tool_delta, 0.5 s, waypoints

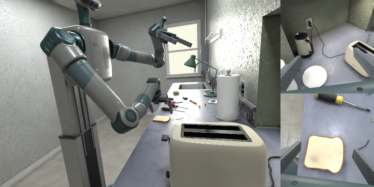R 120 355 1028, 21 86 47, 92 0 -40, 128. L 247 -82 894, 51 45 -73, -77 -12 -62, 128. Camera 1336, -2 20 98, 100 9 0

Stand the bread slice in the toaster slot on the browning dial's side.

R496496503500500500500 L500500500
